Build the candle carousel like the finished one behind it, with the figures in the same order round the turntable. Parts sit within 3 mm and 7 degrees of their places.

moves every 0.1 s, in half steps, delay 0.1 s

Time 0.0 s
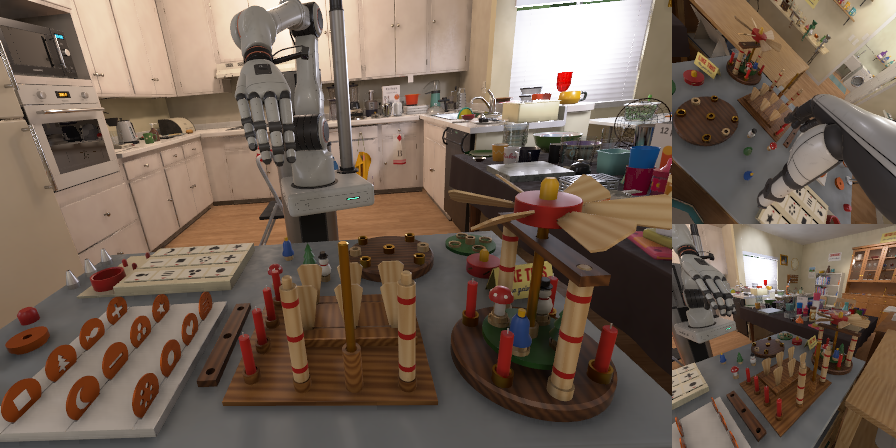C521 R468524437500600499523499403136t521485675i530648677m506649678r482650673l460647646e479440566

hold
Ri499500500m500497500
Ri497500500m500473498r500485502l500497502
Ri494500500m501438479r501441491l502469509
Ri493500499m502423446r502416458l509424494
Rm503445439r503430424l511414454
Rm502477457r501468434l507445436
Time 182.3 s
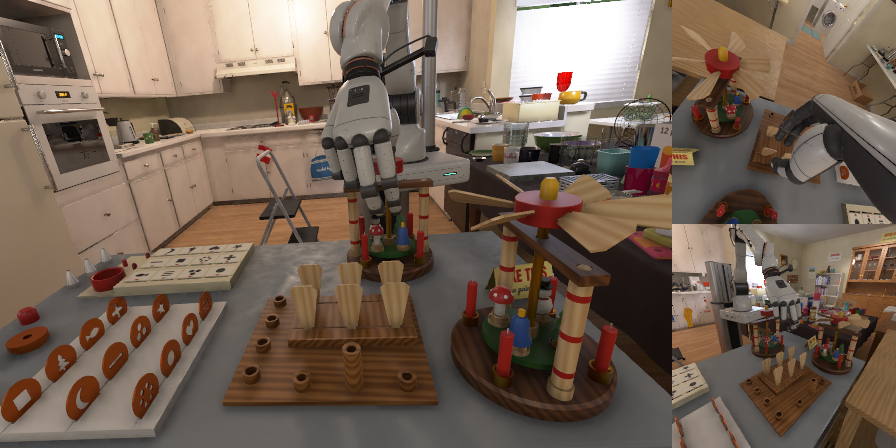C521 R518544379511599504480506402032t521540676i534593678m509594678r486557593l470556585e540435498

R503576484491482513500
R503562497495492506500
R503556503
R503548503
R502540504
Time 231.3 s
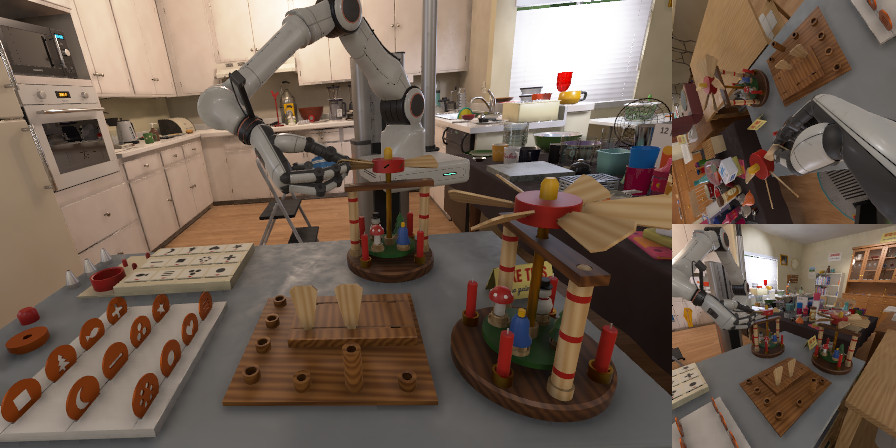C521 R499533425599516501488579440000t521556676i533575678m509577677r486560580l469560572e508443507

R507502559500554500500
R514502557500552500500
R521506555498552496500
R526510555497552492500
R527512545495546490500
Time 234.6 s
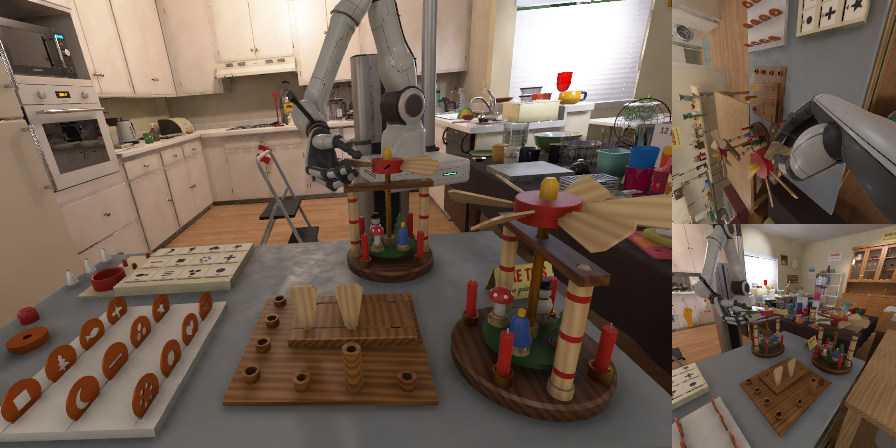C521 R505536443569503428455580460020t521546676i534587678m509587678r486557591l469556581e532425532

R491498508r500500503l501500502
R480500520l500500502
R468500530l500500502
R461500538
R457498540499498502500
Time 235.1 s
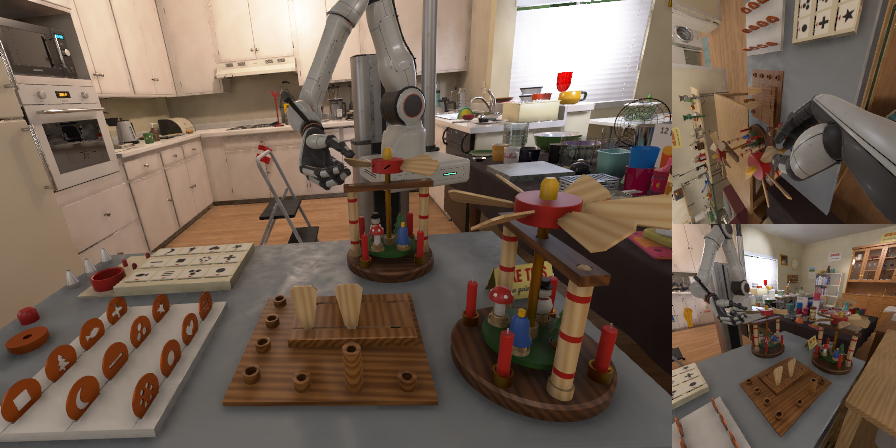C521 R499536450569503428454580461020t521546676i534587678m509587678r486557594l469556584e529426533

R454496537499496504500
R456490523501494508500
R462482498501492508500
R472472465499488513500
R484464433498484520500
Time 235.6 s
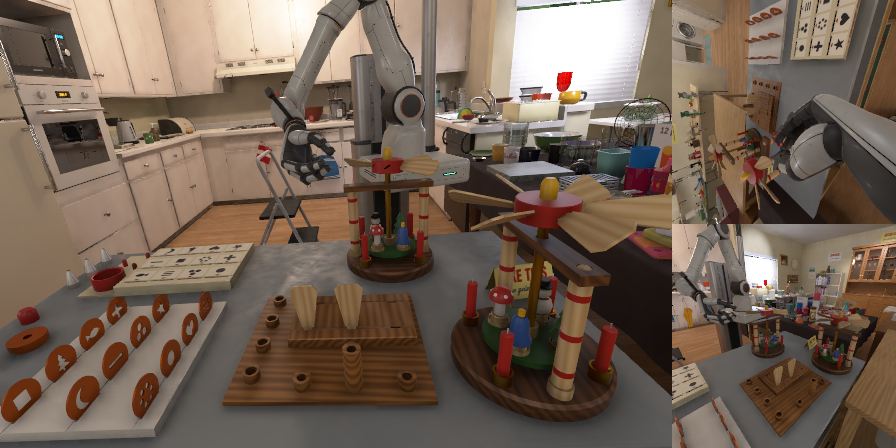C521 R488532452573509432451576457020t521546676i534587678m509587678r486557594l469556584e525427534

R495458405499480528500
R505452388498474536500
R513448376497470543500
R517448374497468546500
R519446375497466548500
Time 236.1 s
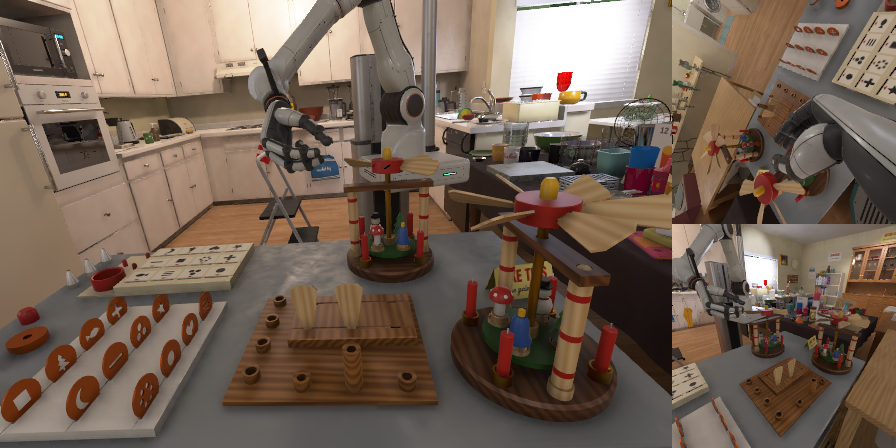C521 R489521423581535453442557442020t521546676i534587678m509587678r486557594l469556584e528428525

R522446375498464551500
R523446377496464553500
R525450381495464551500
R525454381496464550500
R526464379496464550500
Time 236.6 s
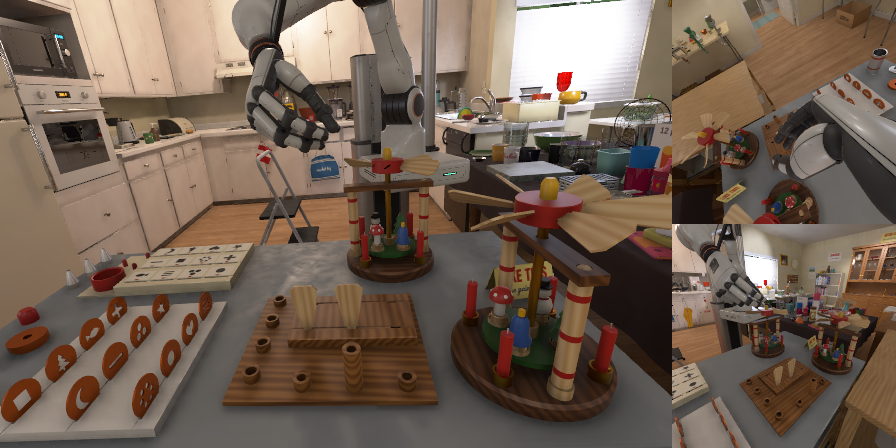C521 R494510391568571481447529420020t521546676i534587678m509587678r486557594l469556584e528432511

R527488388495466549500
R526518398493468544500
R524550412494470543500
R521582428494468546500
R521604446493468544500
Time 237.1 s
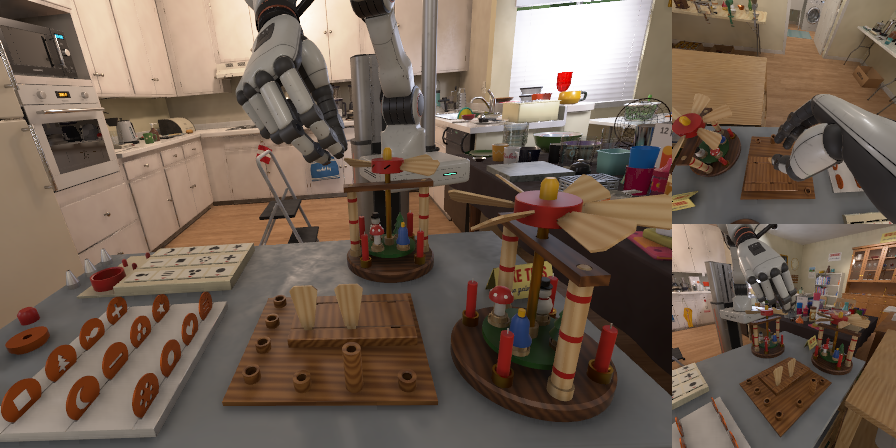C521 R498519365535594497468509406020t521546676i534587678m509587678r486557594l469556584e528443492

R517618462496470541500
R513618479497474537500
R512618489495476533500
R508604497495482524500
R504584501497490516500
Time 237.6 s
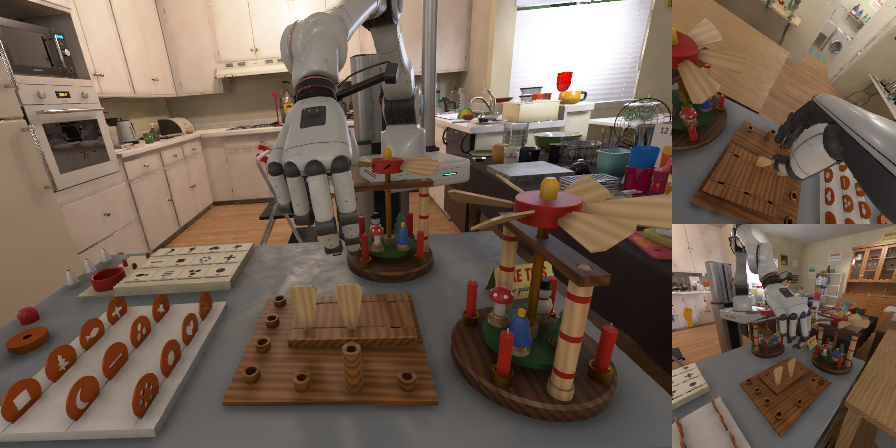C521 R500551359504600500491500400020t521546676i534587678m509587678r486557594l469556584e530450483

R502566504498494509500
R502556504
R502546504
R502540504
R500524503
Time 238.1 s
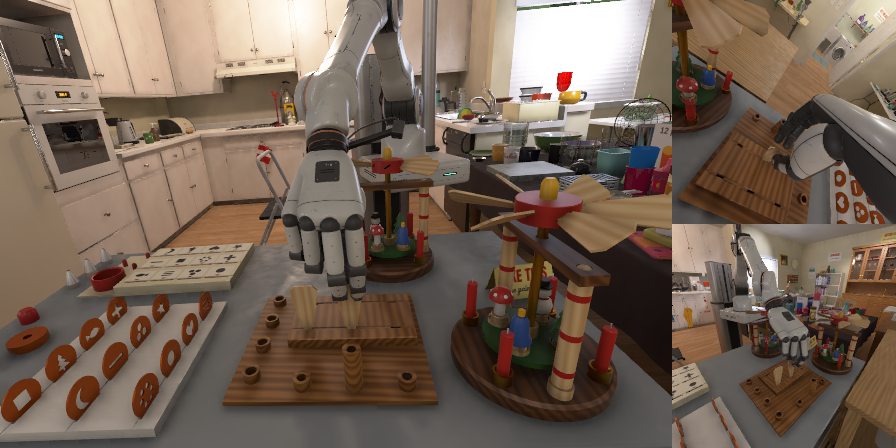C521 R499566359500600500494500400020t521546676i534587678m509587678r486557594l469556584e529454479

R500510503
hold
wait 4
R502496504
hold
hold
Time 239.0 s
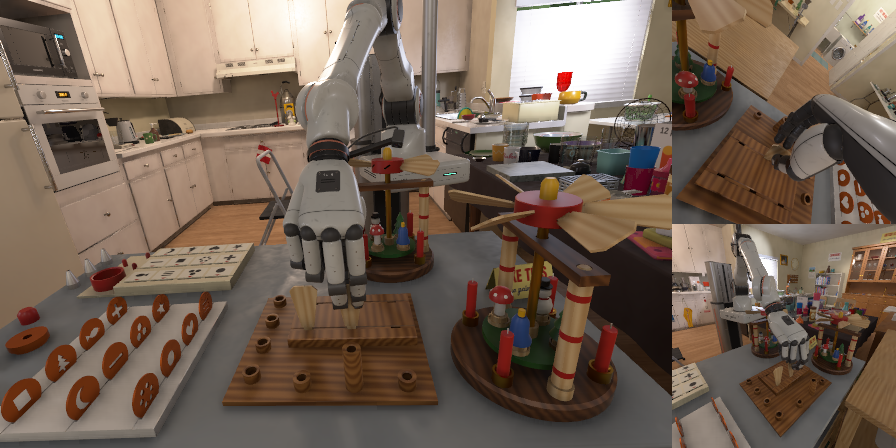C521 R499567359500600499494499400020t521546676i534587678m509587678r486557594l469556584e529455479

hold
Rt500502501i500496500m499496500
R500500503t500504501i500494500m499494500
Rt500505500i500494500m500494500
R502498501t500506500i500493500m500494500
R502496501t500506500i500494500m500494500
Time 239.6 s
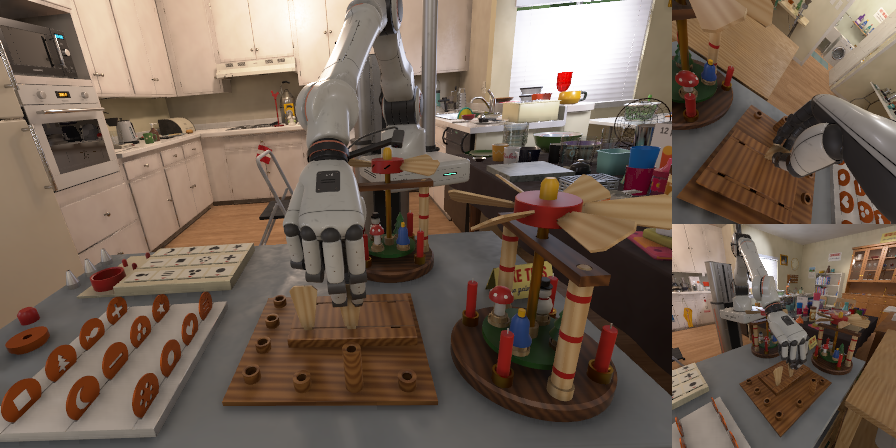C521 R499568359500600499493499400008t521551677i534580679m509580678r486557594l469556584e529455478

Rt500505500i500493500m500494500
Rt500506499i500495499m500495499
Rt500503499i499497499m500499499
Rt500507497i499497498m500498498r500500498l501500499
Rt501511496i499496498m500496497r500500496l501501496
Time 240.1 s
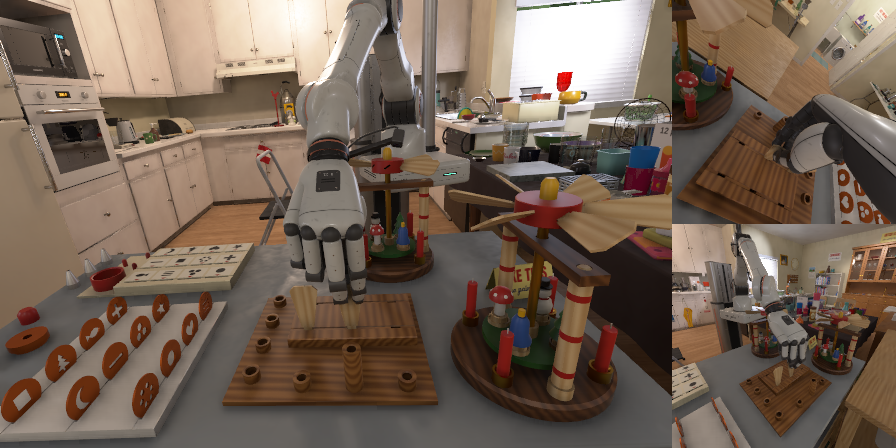C521 R499567359500600499493499400000t521555677i534575678m509576678r486557594l470556584e529455479

Ri499495498m500495497r500500496
Rr500500496l501501496
Rm499495498r500500496l501501497
R500494503r500500496l500501497
R500478503r500501496l500500497
